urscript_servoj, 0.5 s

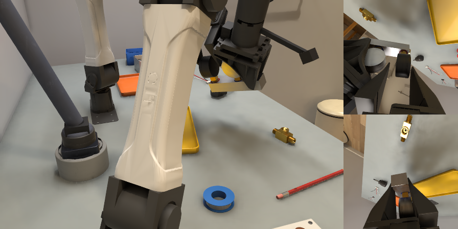R joints 44 25 74 63 75 -86, 390 22 129, 5 40 -92, -73 -62 -31, 32. L joints 52 -4 103 64 130 84, 311 96 162, 64 22 -74, -53 82 -22, 49. Camera 39 -570 351, 23 88 -41, 96 -27 -4
servoj([0.7710, 0.4383, 1.2830, 1.0918, 1.3149, -1.5042]) # right
rq_move(147) # right
servoj([0.9157, -0.0679, 1.8045, 1.1190, 2.2606, 1.4658]) # left
rq_move(87) # left

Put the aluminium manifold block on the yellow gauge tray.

servoj([0.7714, 0.4384, 1.2830, 1.0963, 1.3259, -1.5043]) # right
rq_move(181) # right
servoj([0.9068, -0.0948, 1.8576, 1.0325, 2.2534, 1.3014]) # left
rq_move(199) # left
